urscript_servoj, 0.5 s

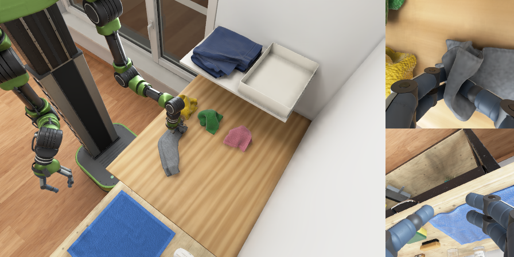R joints 13 -13 144 -43 -107 -95, 376 -362 231, 40 -11 -91, 33 94 4, 37, tips 0 -27 146, 12 27 146, -12 27 146. L joints 1 1 100 14 -100 98, 463 264 37, -5 44 -90, 10 -89 -44, 0, tips 0 14 143, 12 -2 147, -12 -3 146. Torso joints 672. Base. Camera 953 -297 1241, -30 43 -85, 77 64 5
servoj([0.2185, -0.2338, 2.5210, -0.7475, -1.8646, -1.6644]) # right
rq_move(180) # right
set_thumb([0.000, -0.027, 0.146]) # right
set_index([0.012, 0.027, 0.146]) # right
set_middle([-0.012, 0.027, 0.146]) # right
servoj([0.0231, 0.0131, 1.7538, 0.2461, -1.7382, 1.7085]) # left
rq_move(255) # left
set_thumb([0.000, 0.014, 0.143]) # left
set_index([0.012, -0.002, 0.147]) # left
set_middle([-0.012, -0.003, 0.146]) # left
set_torso([0.672])
set_base([0.000, 0.000, 0.0000])

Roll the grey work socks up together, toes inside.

set_thumb([0.000, -0.028, 0.145]) # right
servoj([-0.2282, 0.0690, 1.6279, -0.1375, -1.7416, 1.8942]) # left
set_thumb([0.000, -0.013, 0.128]) # left
set_index([0.012, 0.023, 0.131]) # left
set_middle([-0.012, 0.019, 0.133]) # left
